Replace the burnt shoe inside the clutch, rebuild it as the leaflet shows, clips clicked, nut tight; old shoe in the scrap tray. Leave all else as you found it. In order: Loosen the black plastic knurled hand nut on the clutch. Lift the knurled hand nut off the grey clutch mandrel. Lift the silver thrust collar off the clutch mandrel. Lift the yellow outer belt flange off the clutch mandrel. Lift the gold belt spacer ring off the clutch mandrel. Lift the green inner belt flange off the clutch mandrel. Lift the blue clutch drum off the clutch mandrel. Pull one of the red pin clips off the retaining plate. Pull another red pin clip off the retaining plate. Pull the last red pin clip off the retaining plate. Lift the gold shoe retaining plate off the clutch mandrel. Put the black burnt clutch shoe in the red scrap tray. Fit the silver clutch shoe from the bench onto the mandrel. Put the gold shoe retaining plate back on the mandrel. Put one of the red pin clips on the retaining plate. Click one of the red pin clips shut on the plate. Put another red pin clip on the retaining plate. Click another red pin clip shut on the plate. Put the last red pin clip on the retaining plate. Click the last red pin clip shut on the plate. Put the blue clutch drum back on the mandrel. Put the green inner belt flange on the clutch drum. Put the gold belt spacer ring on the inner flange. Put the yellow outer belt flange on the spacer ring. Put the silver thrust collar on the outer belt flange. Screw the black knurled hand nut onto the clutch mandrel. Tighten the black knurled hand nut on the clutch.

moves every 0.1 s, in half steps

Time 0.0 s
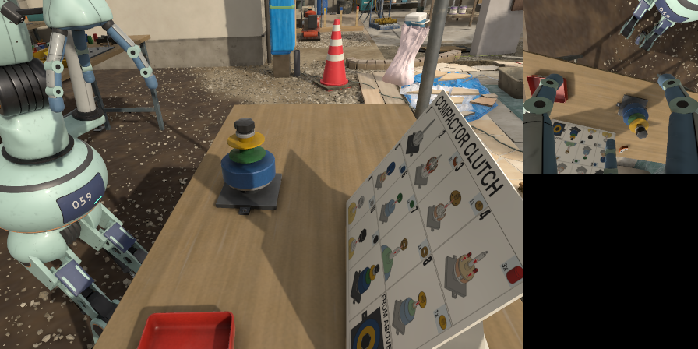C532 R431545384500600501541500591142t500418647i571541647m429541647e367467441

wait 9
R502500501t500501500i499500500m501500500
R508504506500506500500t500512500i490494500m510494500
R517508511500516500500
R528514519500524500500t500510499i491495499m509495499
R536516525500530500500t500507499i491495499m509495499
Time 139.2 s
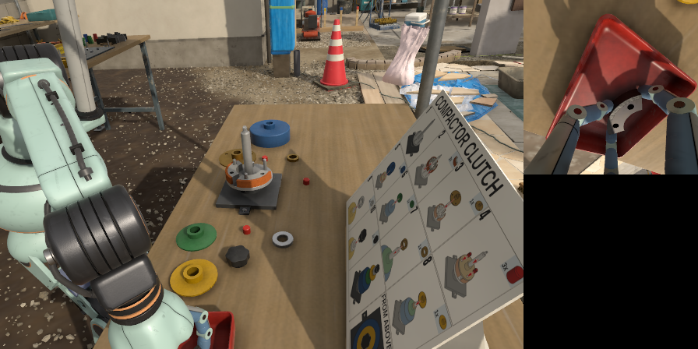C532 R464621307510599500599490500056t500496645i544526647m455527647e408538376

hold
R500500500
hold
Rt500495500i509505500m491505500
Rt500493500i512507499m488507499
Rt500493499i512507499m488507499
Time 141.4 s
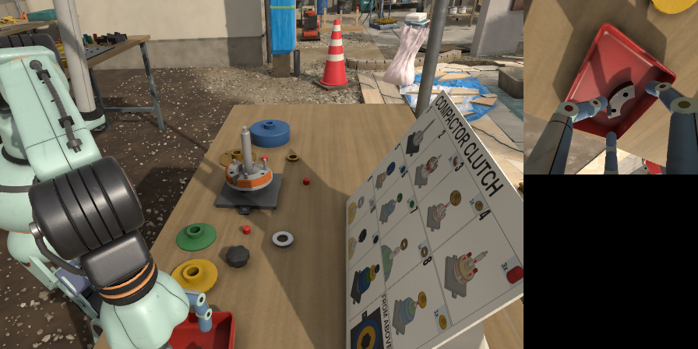C532 R464611307511599500599489502077t500487646i554532647m446532647e407534377

R499398504500490500500t500502500
R500392514500488500500m499500500
R502396526500486500500
R515402539502486501500
R527412552502484501500
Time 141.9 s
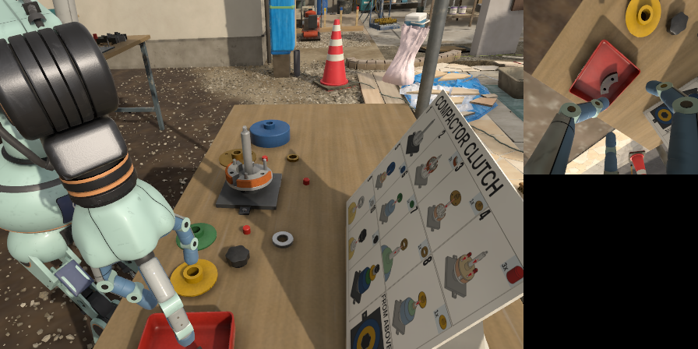C532 R465583312511599501598489514077t500488646i555532646m445532646e406523381

R538436569500484500500
R543458582500484500500
R546478592502484501500
R549492596502484501500
R547498597500486500500
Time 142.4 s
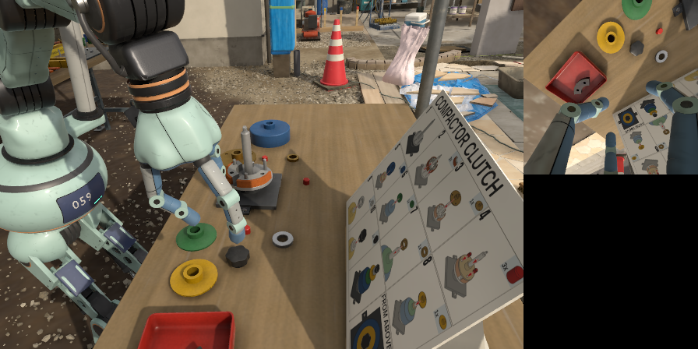C532 R477572335510599503595490528077t500488646i555532646m445532646e410509395

R548500600500486500500
R546500599500486500500
R549500599501486498500
R547500597501486498500
R546500599502486501500
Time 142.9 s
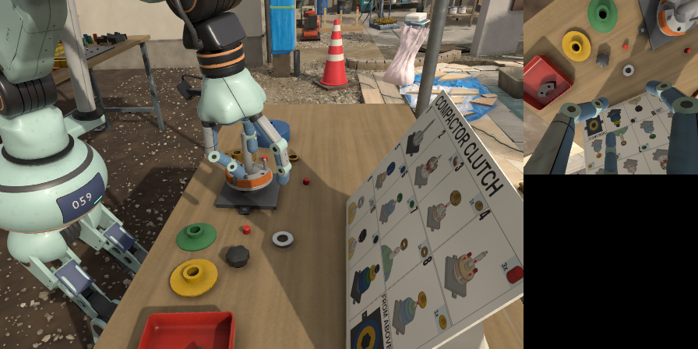C532 R490572362510599504591489541077t500488646i555532646m445532646e413500409

R548500600502486501500
R547500597500486500500
R547500597501486498500
R547500597501486498500
R547500597500486500500
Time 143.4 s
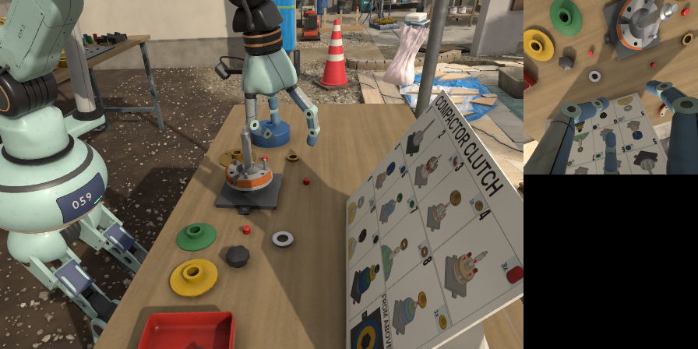C532 R503573389509599505585490552077t500488646i555532646m445532646e418499420

R547500597502486501500
R547502597503486499500
R547508597501486498500
R546520596500484500500
R543538587500484500500
